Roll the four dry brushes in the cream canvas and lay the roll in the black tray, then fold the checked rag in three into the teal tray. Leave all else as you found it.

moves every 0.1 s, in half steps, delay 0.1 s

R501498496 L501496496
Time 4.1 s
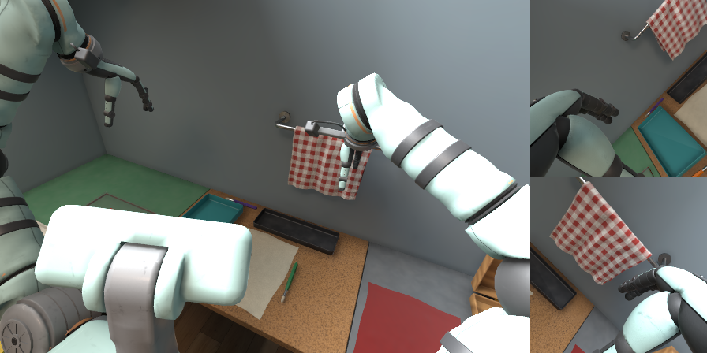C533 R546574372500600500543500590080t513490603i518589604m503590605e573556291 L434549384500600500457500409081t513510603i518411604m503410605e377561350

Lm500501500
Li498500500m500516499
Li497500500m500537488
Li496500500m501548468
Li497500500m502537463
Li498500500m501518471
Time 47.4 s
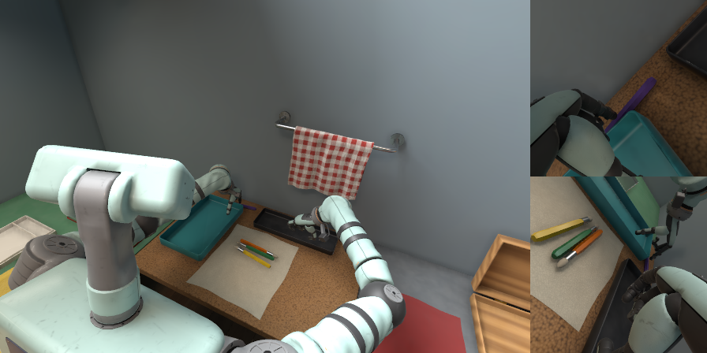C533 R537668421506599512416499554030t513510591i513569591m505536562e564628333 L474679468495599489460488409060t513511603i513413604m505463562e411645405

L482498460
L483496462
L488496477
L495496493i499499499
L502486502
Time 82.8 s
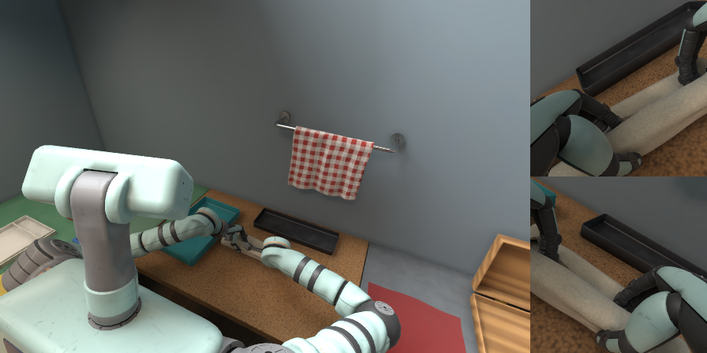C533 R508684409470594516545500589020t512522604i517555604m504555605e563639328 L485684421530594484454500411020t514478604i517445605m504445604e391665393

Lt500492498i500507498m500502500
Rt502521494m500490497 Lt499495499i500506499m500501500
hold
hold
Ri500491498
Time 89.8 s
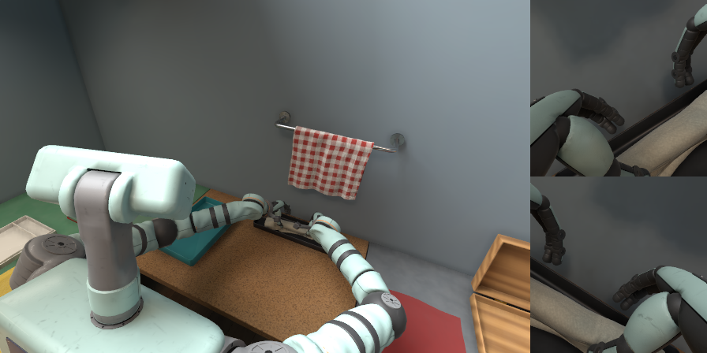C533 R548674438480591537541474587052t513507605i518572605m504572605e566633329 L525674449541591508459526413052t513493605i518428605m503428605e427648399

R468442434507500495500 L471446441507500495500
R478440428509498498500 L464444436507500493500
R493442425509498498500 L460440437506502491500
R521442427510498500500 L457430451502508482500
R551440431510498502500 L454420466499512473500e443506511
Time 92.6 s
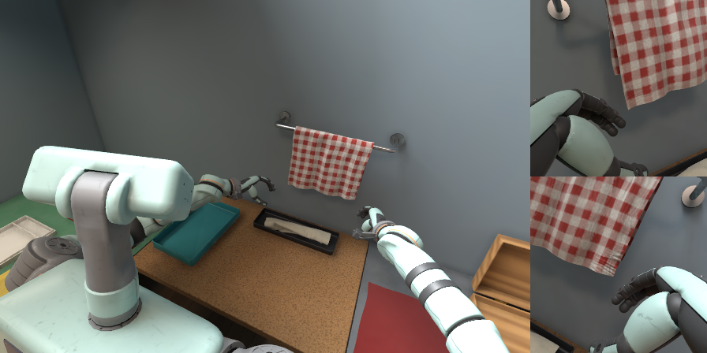C533 R575634403473580554539458582043t513511605i518567605m504567605e580605287 L508635435572570502461542418044t513489605i518433605m503433605e403651403

R523478576505498507500t500504500i500495500m500495500 L545490562t500496500i500505500m500505500
R504476560t500504500i500495500m500495500e491514565 L543484537t500496500i500505500m500505500
R487474544502500500500t500504500i500495500m500495500e491500555 L540478514t500496500i500505500m500505500
R474472529502500500500t500504500i500495500m500495500 L535476497t500496500i500505500m500505500
R469476520t500505500i500495500m500495500 L531478490t500495500i500505500m500505500
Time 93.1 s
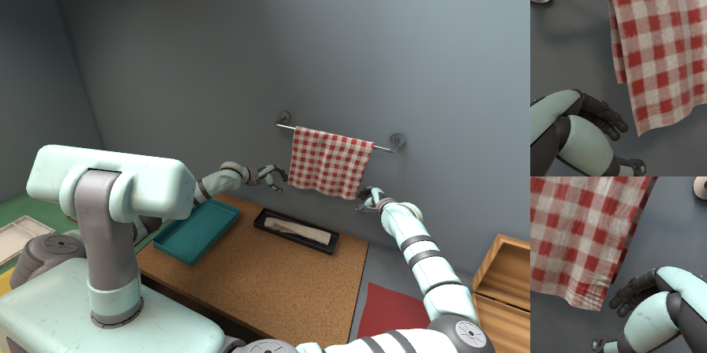C533 R579630422468577555539458582031t513516605i518560605m504560605e579609305 L521633448572569501461542418031t513484605i518440605m503440605e415642406

R473482513t500505500i500495500m500495500 L521482488t500495500i500504500m500505500
R480488506t500505500i500495500m500495500 L512488490t500495500i500505500m500505500
R487492502t500505500i500495500m500495500 L505494495t500495500i500505500m500505500
Rt500505500i500494500m500495500 Lt500495500i500505500m500505500
Rt500505500i500494500m500495500 Lt500495500i500505500m500505500
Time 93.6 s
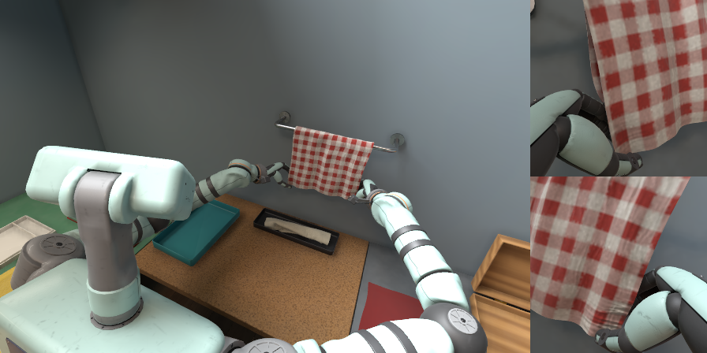C533 R574626425468577555539457582017t513523605i518553605m504553605e578608308 L527630446572569502461542418018t513478605i518447605m503447605e421639405

Rt500505500i500494500m500495500 Lt500494500i500505500m500505500
Rt500506500i500494500m500495500 Lt500494500i500505500m500505500
R496496497t500506500i500494500m500494500 L495496497t500494500i500505500m500505500
R492496488t500506500i500494499m500494500 L490496488t500494500i500505500m500505500
R484494476t500506500i500494498m500494500 L486494477t500494500i500506500m500505500
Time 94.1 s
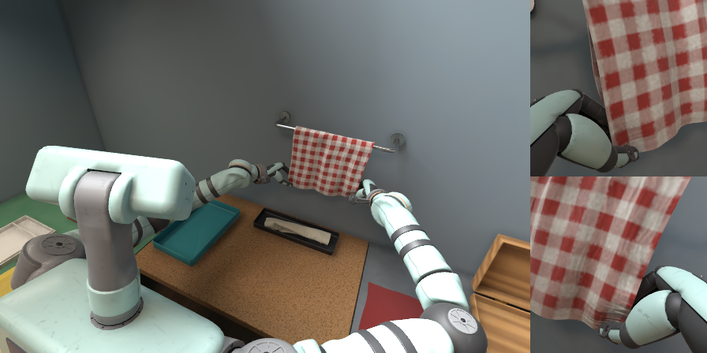C533 R573626425468577555539457582002t513530605i518545606m504545606e578608308 L527630446572569502461542418003t513470605i518454606m503455606e421640405

R477490461t499507499m500494499 L479488461t500494500i500506499m500506500
R473488450i500497499m500498499 L475486452t500492499i500506498
R480490465t501511496i499492497m500497498 L482490466m500503498
Rt501517494i498488496m500495497 Lt501486495i498509497m501505497
Rt502521492i498486494m500493496 L498500500t501480493i497513495m501507496
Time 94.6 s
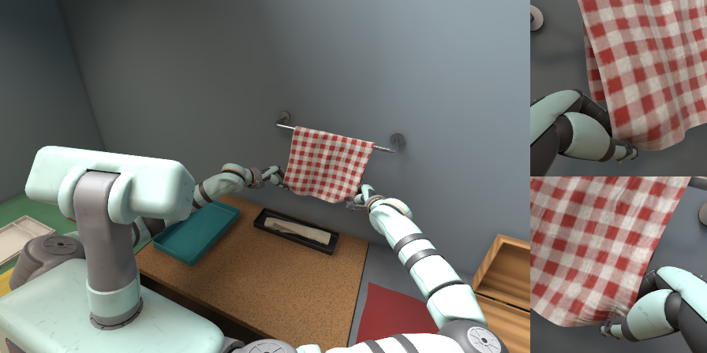C533 R569624416468577556539457581000t513532606i518543606m504541606e580605299 L522628437572569502461543418000t513468606i519457606m503459607e417644404

R498498502t502520492i498486494 Lt502478491i497515494m501508496
Rt502521492
Rm502494497
R495494495 L495494495
R496494497 L495494497
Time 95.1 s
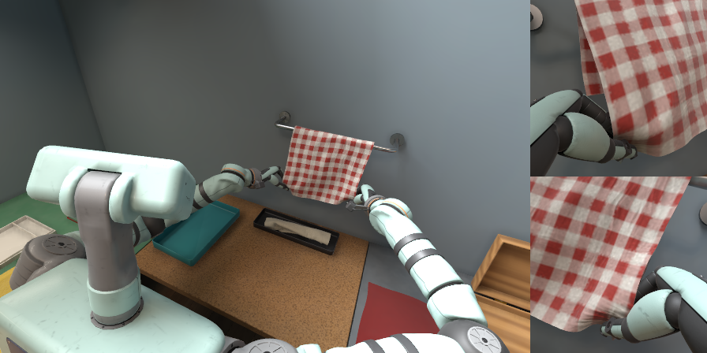C533 R569625417468577555539457582000t512532606i517542605m502540605e580605299 L523629438572569502461542418000t512467606i520459605m504460606e417644404

hold
R496496499
hold
hold
hold
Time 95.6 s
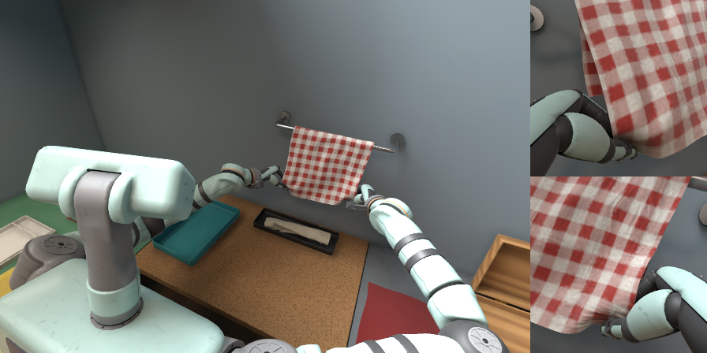C533 R569624416468577555539457582000t512532606i517542605m504540606e580605299 L522628437572569502461542418000t512467606i520460605m504460606e417644405

hold
hold
hold
hold
hold
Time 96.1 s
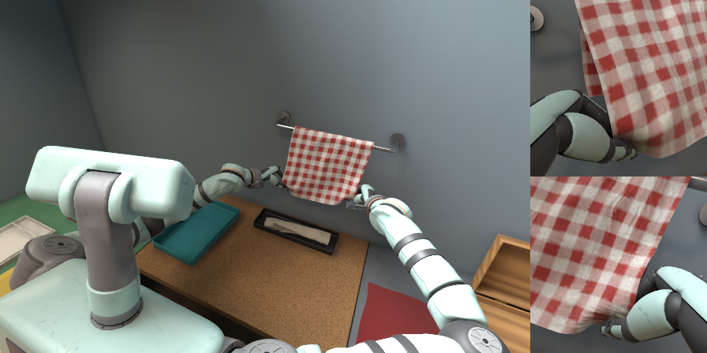C533 R569624416468577555539457582000t512532606i517542605m504540606e580605299 L522628437572569502461542418000t512467606i520460605m504460606e417644405

hold
hold
R491490492498500500500 L491492492498500502500
R487486483496500499500 L487484485e493490505
R481478474492500498500 L480476476495500503500
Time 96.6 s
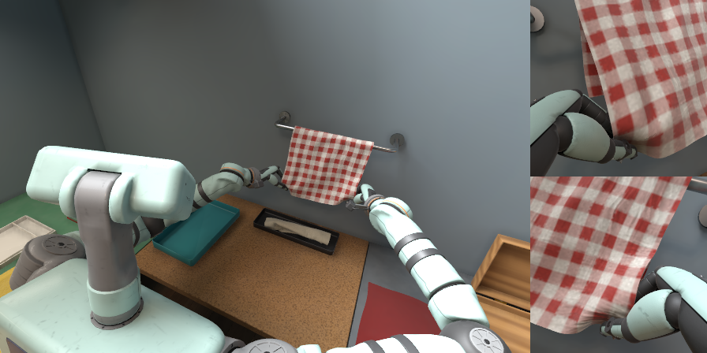C533 R568624415468577555539458582000t512532606i517542605m504540606e580604299 L521628436572570501461541418000t512467606i520460605m504460606e417644405

R472470466490500498500 L474468466491500504500
R466464456486502499500 L467458459488500508500
R461458449482502498500 L461450449488500510500
R455450440480500498500 L455442442486500509500
R448446432478500500500 L449438437484500511500
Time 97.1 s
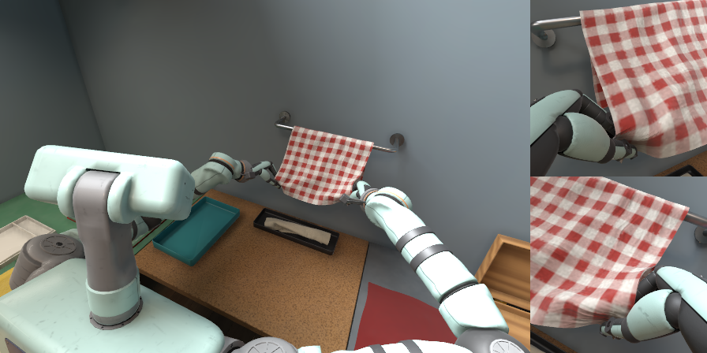C533 R561615404470584545540468586000t512532606i517542605m504540606e579597292 L513618425567574495459531414000t512467606i520460605m504460606e415639407

R444446434476502499500 L446438436483500513500
R439448437476502499500 L441442439483500513500
R432452443478500500500 L434446444484500511500
R427456449478500498500 L429450449484500511500
R419460455478502498500 L421456456484500511500
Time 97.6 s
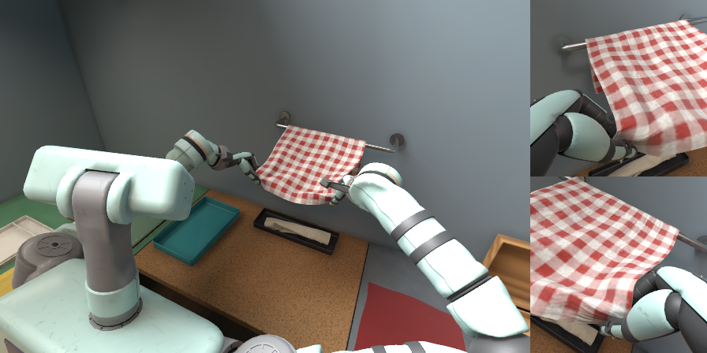C533 R545602386471592527541486590000t512532606i517542605m504540606e577587287 L497603408559579484457514411000t513467606i520460605m504460606e410624412

R414464460478500500500 L415462458484500511500
R413470466480500500500 L413470464485500511500
R414474470482500498500e480460549 L416474471486502509500
R425478477484500499500e477458544 L426476475486502507500
R439482480486500499500 L439480480490500508500
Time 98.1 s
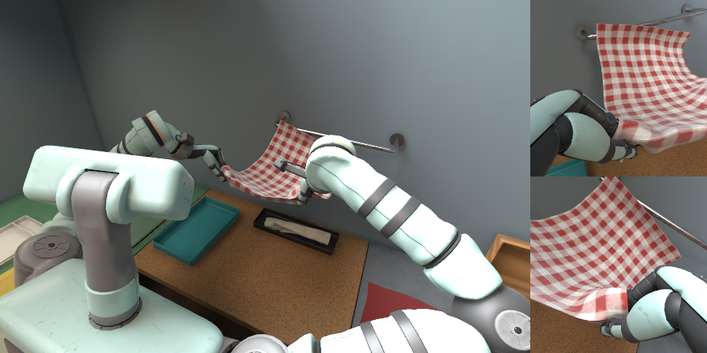C533 R522595376473596510542502591000t512532606i517542605m504540606e573578297 L475595399552581473457498410000t513467606i520460605m504459606e391607414

R453486482490500500500 L455484483493500507500
R464490487494500501500 L466488487493500505500
R481492492 L481492492
R495496497498500500500
hold
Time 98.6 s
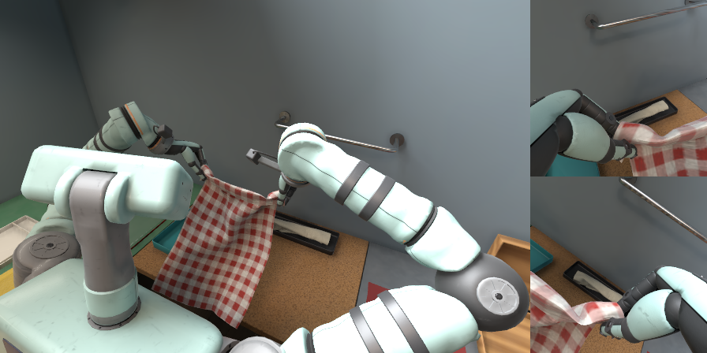C533 R513592373473596504543508590000t512532606i517542605m504540606e569571303 L465592395549581469457491410000t513467606i520460605m504459606e380601412

hold
hold
R498496498
R500498498
L500498498
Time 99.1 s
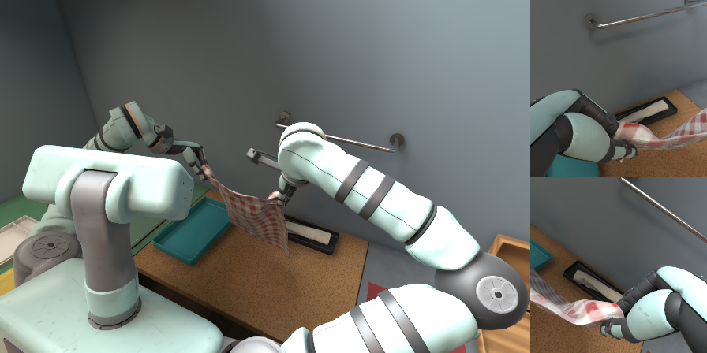C533 R513592373473596503543509590000t512532606i517542605m504540606e568571303 L465592395549581469457491410000t513467606i520460605m504459606e380601411

hold
hold
hold
hold
hold
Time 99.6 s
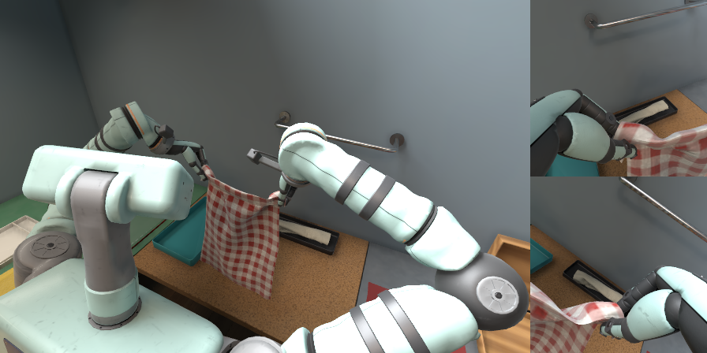C533 R513593373473596503543509590000t512532606i517542605m504540606e569571303 L465593396549581469457491410000t513467606i520460605m504459606e380601412

hold
hold
hold
hold
hold
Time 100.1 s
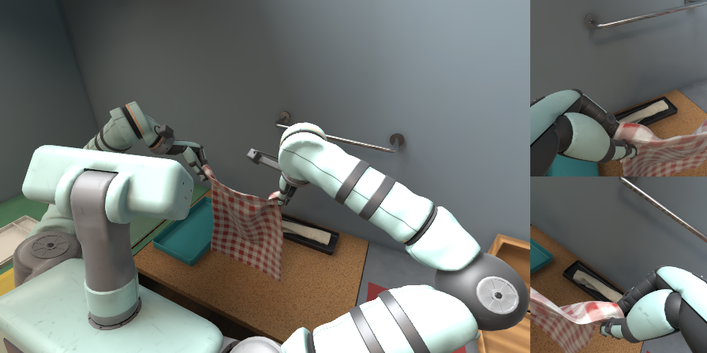C533 R513593373473596503543509590000t512532606i517542605m504540606e569571303 L465593396549581469457491410000t513467606i520460605m504459606e380601412

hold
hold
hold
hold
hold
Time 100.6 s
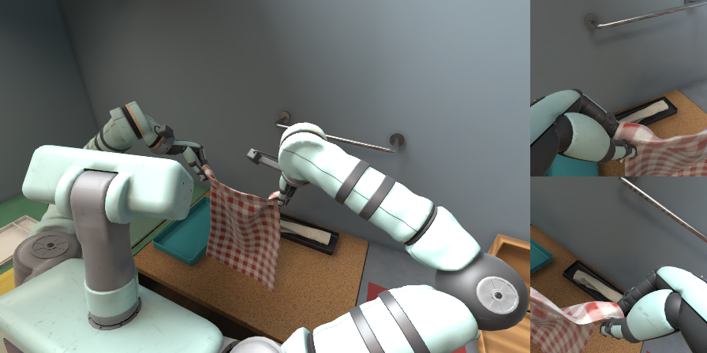C533 R513593373473596503543509590000t512532606i517542605m504540606e569571303 L465593396549581469457491410000t513467606i520460605m504459606e380601412

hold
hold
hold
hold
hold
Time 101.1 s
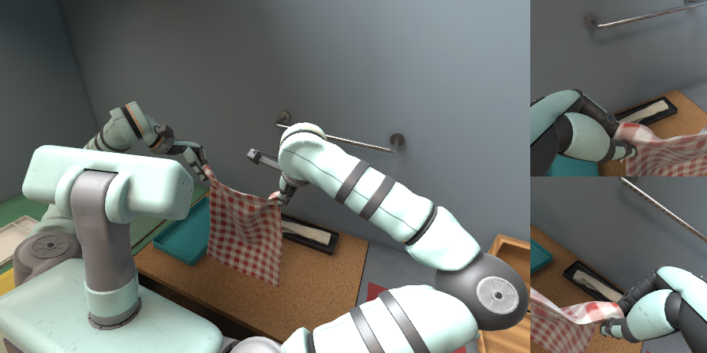C533 R513593373473596503543509590000t512532606i517542605m504540606e569571303 L465593396549581469457491410000t513467606i520460605m504459606e380601412

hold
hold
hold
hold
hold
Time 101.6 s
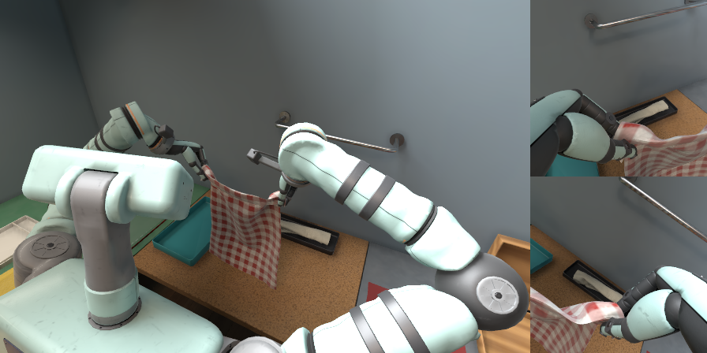C533 R513593373473596503543509590000t512532606i517542605m504540606e569571303 L465593396549581469457491410000t513467606i520460605m504459606e380601412

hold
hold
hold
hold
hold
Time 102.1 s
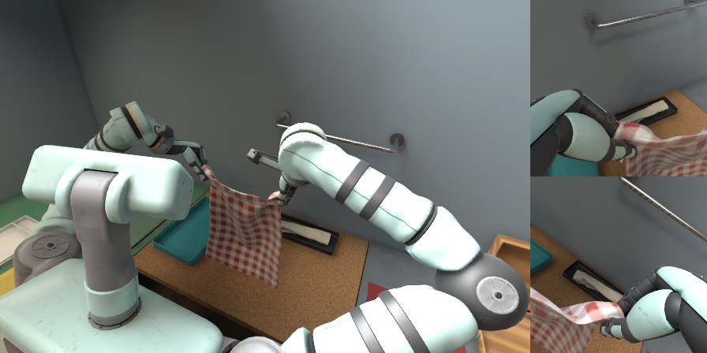C533 R513593373473596503543509590000t512532606i517542605m504540606e569571303 L465593396549581469457491410000t513467606i520460605m504459606e380601412

B500500501
B500501507
B500503516
B499505527
B499506538
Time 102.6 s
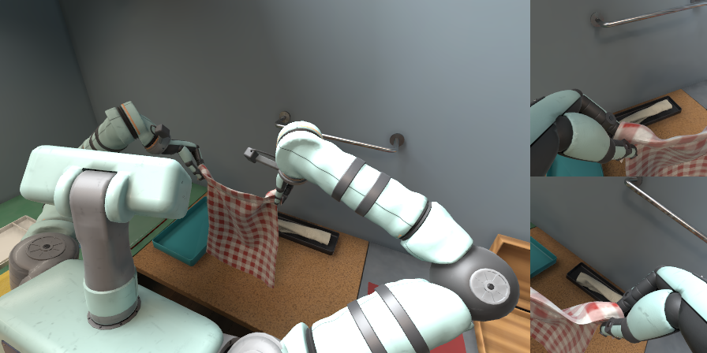C533 R510593375473596503539509592000t512532606i517542605m504540606e568571306 L462593396550582471461491409000t513467606i520460605m504459606e377601410

B498507548
R496496499 B498509556
B498510563
B498511569
B497511573
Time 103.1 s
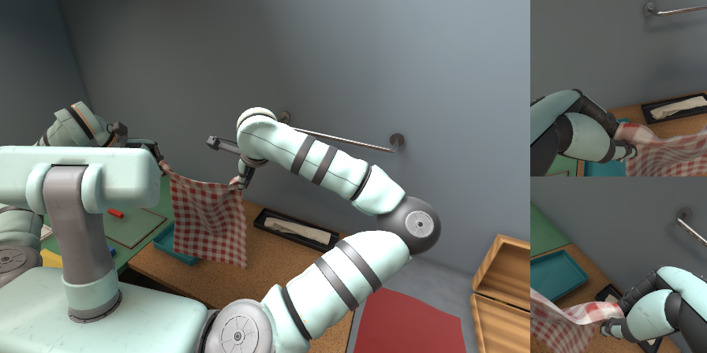C533 R486592389473596497519509598000t512532606i517541605m504540606e558571331 L435593399555582482481491402000t513467606i520460605m504460606e351601396

B497512575
B497512576
B497512576
B498512574
B498511570
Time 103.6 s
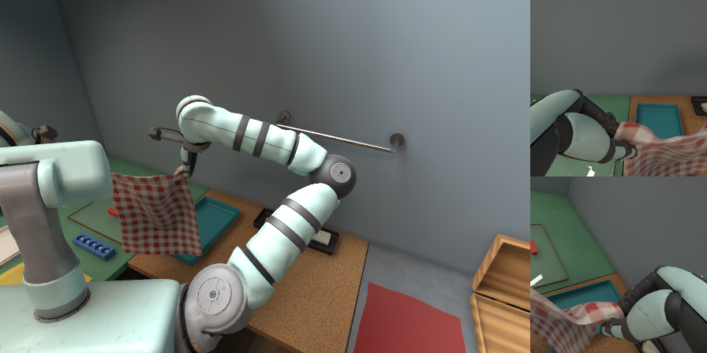C533 R450592398475596489490509599000t512532606i517541605m504540606e536571364 L397593393558581498510491401000t513467606i520460605m504460606e319601367

B498510565
B498509558
B498508549
B498506540
B499505531
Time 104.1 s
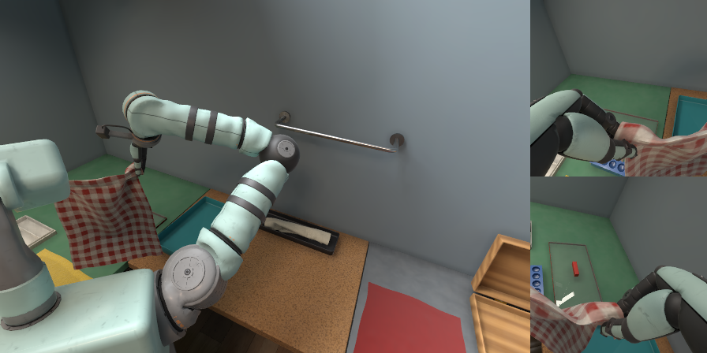C533 R421592398479596484468509594000t512532605i517541605m504540606e511571385 L371593381557581511532491406000t513467606i520460605m504460606e299601336

B500503520
B500501509
hold
hold
hold
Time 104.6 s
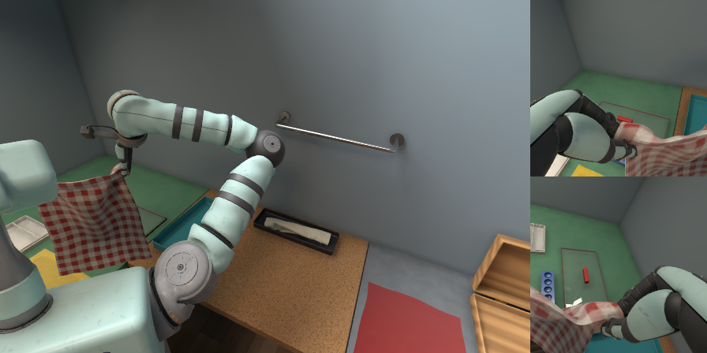C533 R414593397479596483464509593000t511532605i517541605m504540606e503571390 L365593378556581514536491407000t513467606i520460605m504460606e295601327

hold
hold
hold
hold
hold
